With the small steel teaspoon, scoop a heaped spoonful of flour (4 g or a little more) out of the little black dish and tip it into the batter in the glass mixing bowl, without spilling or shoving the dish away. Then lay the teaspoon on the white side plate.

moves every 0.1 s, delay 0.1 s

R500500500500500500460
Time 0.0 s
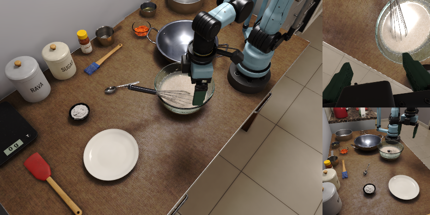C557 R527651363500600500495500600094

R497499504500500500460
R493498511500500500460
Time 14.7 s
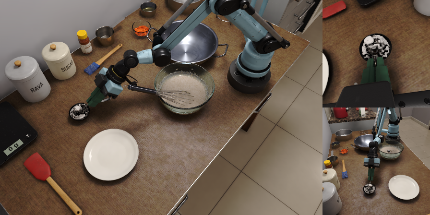C557 R439692378432565465455501589006

hold
hold
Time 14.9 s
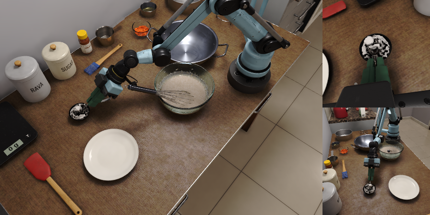C557 R439692378432565465455501589006

hold
hold
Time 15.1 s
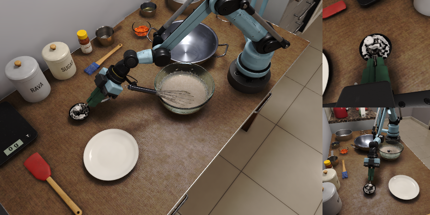C557 R439692378432565465455501589006

hold
hold
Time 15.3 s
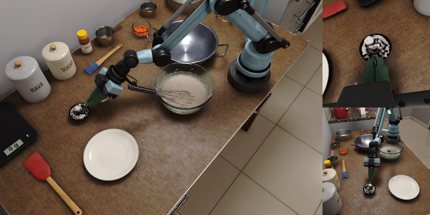C557 R439692378432565465455501589006

hold
R501495501
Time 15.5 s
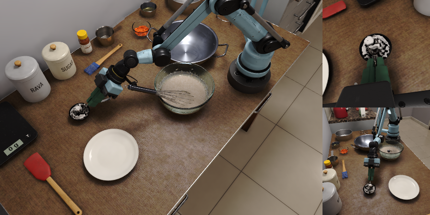C557 R439692378432565465455501589006

R503489503
R508483506
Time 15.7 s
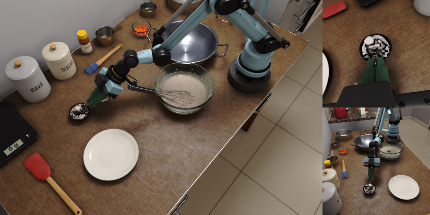C557 R439692378432565465455501589006

R513479509
R519475513
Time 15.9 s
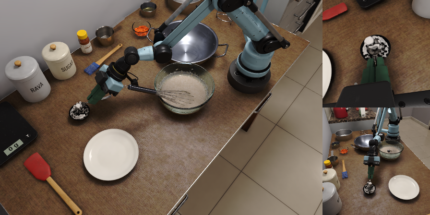C557 R441688379432565465455501589006

R523474516
R528474518500499500500
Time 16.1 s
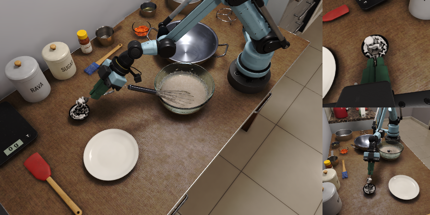C557 R444684382432565465455501589006

R530477518500498500500
R533478517500496500500
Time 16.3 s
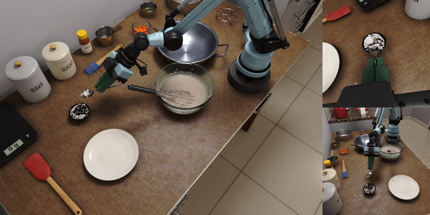C557 R450678386432565465455501589006

R535480515500494500500
R536483514500493500500
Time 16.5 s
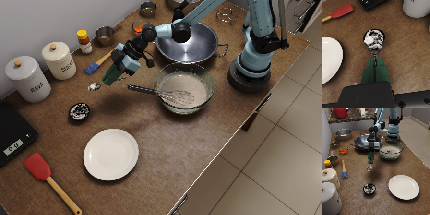C557 R457674389433565463452501588006

R537485513500492500500
R539487513500491500500
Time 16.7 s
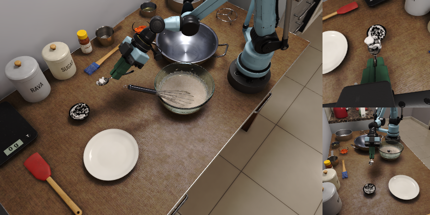C557 R464670392435565460448500586006

R540489513501490499500
R541492513501489499500
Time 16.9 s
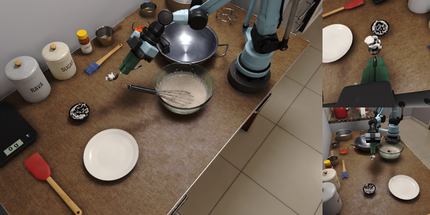C557 R470668394437565457444500583006

R542494513500489499500
R542497512500488499500
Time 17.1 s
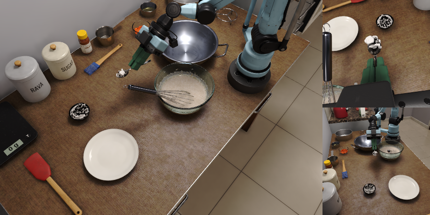C557 R478665397440565454439500579006

R542501512501487499500
R542505512501486500500
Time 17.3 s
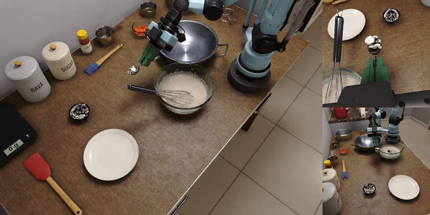C557 R489664400446566448431501572006

R542509511501486500500
R538512509500487499500
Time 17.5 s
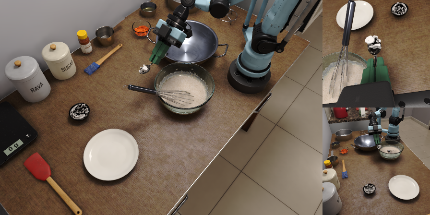C557 R496665402450566444426500567006

R534515508500487499500
R527517506501489499500
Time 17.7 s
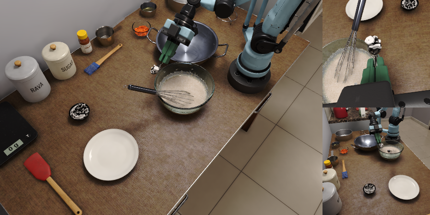C557 R506667405456566439419500558006

R520516504501491499500
R512513501501494499500
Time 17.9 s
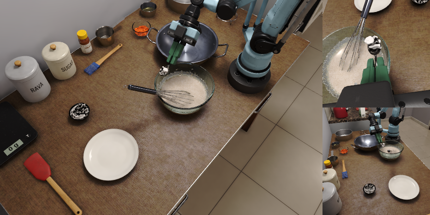C557 R512670406461566436414500551006

R507510500501496499500
R504506500
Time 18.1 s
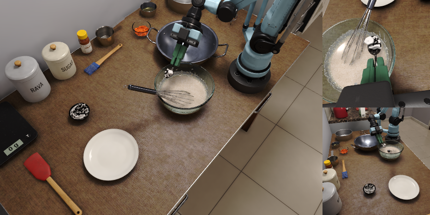C557 R515673406465567434412500547006

R501503500500499500500
hold
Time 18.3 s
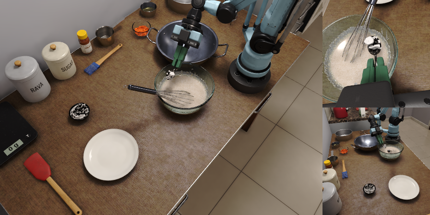C557 R515675406466567434411500546006

R500500500
hold
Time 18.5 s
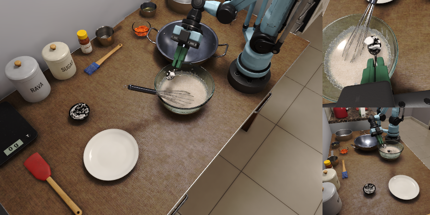C557 R515675406466567434411500546006

hold
R500499500503500501500
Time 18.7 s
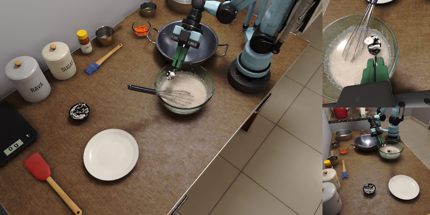C557 R516675406466567434411500546006

R500498500508500502500
R500496500515500504500
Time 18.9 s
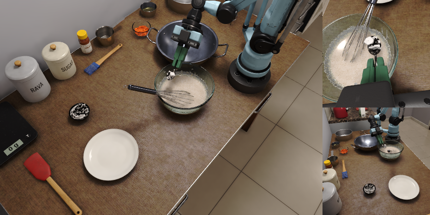C557 R516675406466568435411499546006

R500494500520500507500
R500493499524500509500
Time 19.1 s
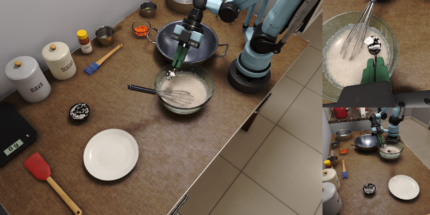C557 R516674406465573442411493545006

R501493498527500509500
R501493497529500509500
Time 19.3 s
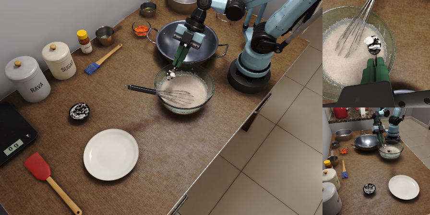C557 R516673406460579454412480543006

R501492496530500510500
R501492496529500510500
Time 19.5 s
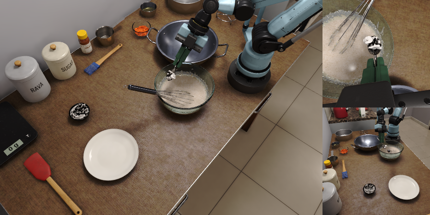C557 R516671405455585472413467537006

R502492496529500510500
R502493495529500510500
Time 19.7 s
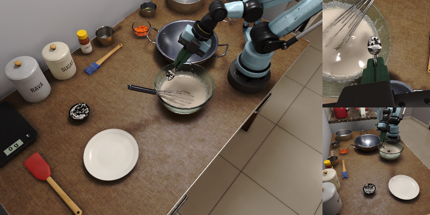C557 R516670405449585489416454528006

R501493494530500510500
R500493494530500510500
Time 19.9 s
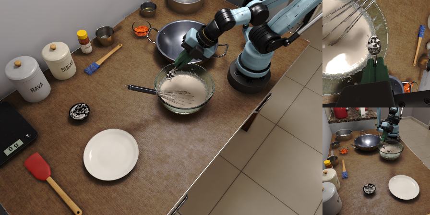C557 R517669404445583502419446521006

R501492494530500510500
R502493494528500510500
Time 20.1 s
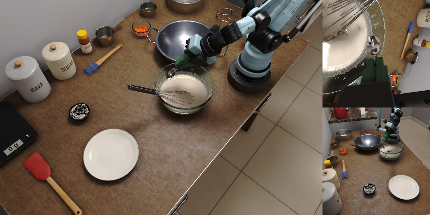C557 R517667402439577519423437508006

R502495494525500509500
R501497495520500507500
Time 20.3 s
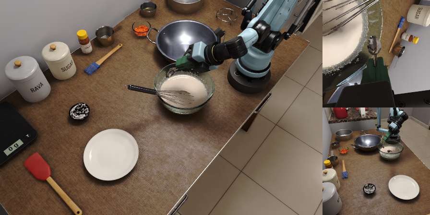C557 R517665401433564537429430491006

R501498496515500504500
R501499498510500502500
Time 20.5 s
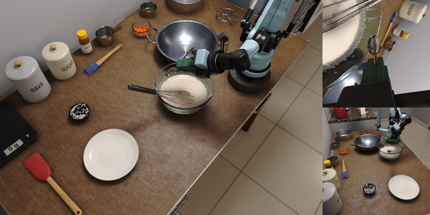C557 R518665400429554546433428480006

hold
hold
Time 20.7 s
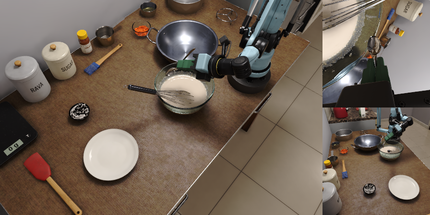C557 R518664399428548550434429474006

R500500500500500500500
hold
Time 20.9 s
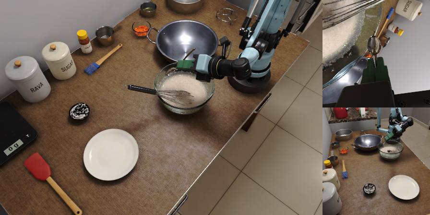C557 R518664399428548551434429474006

R500499500
R501494499498502498500
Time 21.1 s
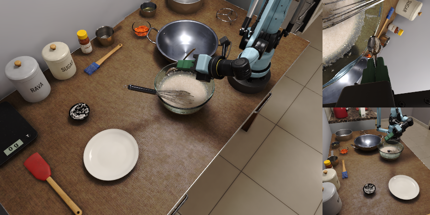C557 R518664399428548551434429474006

R503487496495504496500
R503481491490506494500
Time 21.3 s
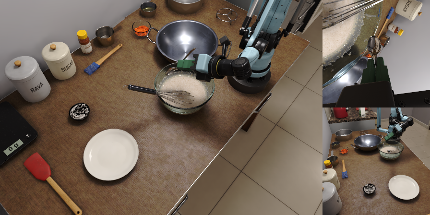C557 R518664399428548551434429474006

R501477483485509492500
R495477472479512490500
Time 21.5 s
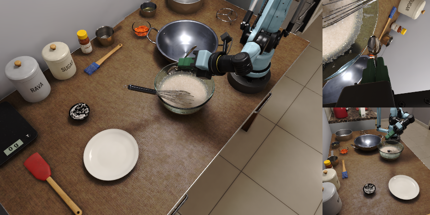C557 R519660397433555550430431482006

R489481460474514490500
R481490449469516491500
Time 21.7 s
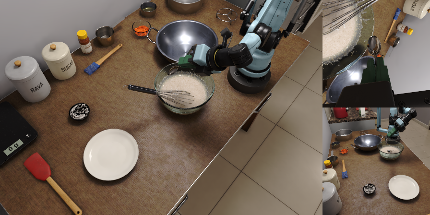C557 R518655392442566547424435498006

R475499443468516493500
R469508442469516496500
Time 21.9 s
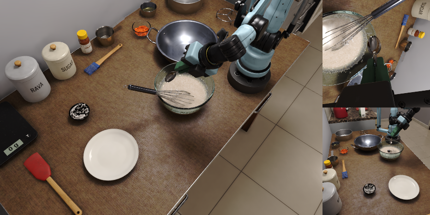C557 R515652382452579538421442519006

R464515443470515498500
R461522447471513501500
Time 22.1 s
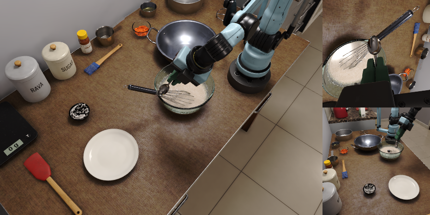C557 R511653373457586528421449535006

R458527451473513503500
R456530457475512505500
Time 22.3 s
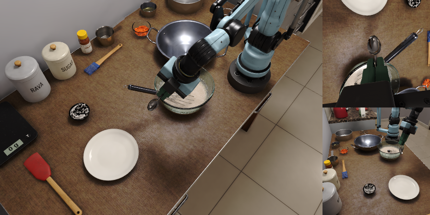C557 R501658359461591511427462557006

R454533460476512507500
R453535465477511508500
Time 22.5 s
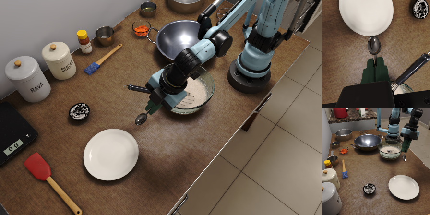C557 R492663350459591499434471569006

R453538470478511509500
R455538476480511510500
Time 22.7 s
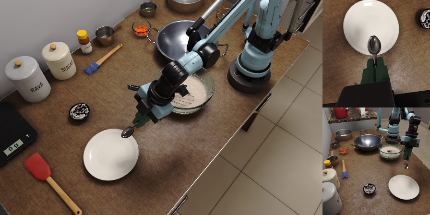C557 R483670343453588488441479578006

R458537480481511510500
R464532486484509510500
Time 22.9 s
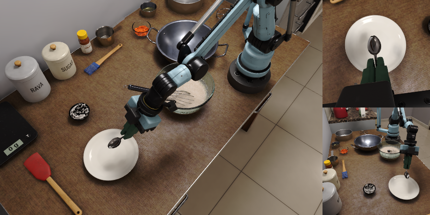C557 R473678338447582480449488585006

R472527491488507509500
R481519495491505507500
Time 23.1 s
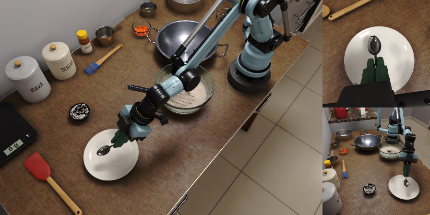C557 R466685334440576474456495589006

R489511498494504505500
R495505499
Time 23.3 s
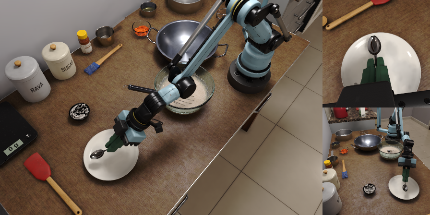C557 R461689333435571472459499591006

hold
hold
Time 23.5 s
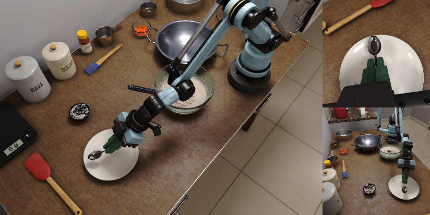C557 R460690333433568471461501592006

R500501500
R500507500
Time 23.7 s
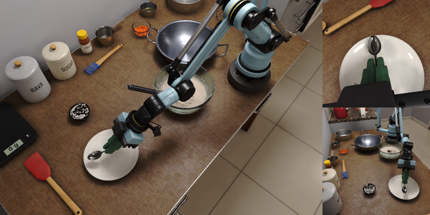C557 R460690333433568471461500592006

R500512500
R500514500
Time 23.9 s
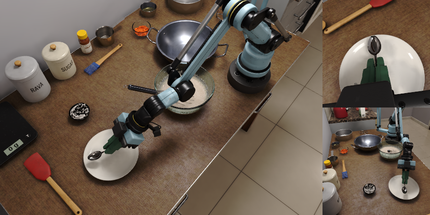C557 R460691333433568471461500592006

R500513501
R500511501
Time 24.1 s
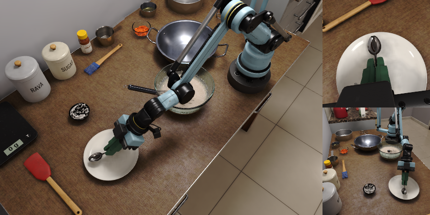C557 R460694333433568471461500592006

R500509500500500500515
hold
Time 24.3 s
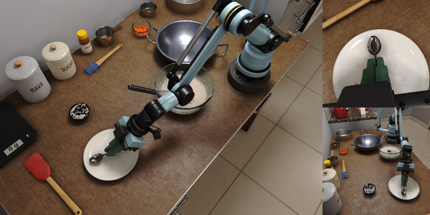C557 R460696333433568471461500592006

hold
hold
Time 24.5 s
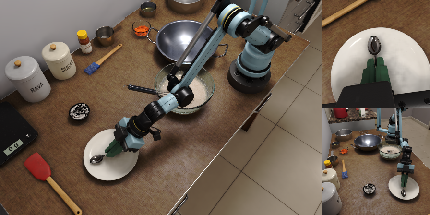C557 R460698333433568471461500592006

hold
hold
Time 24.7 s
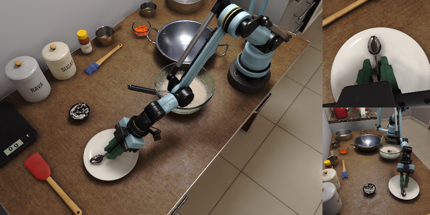C557 R460698333433568471461500592021

hold
hold
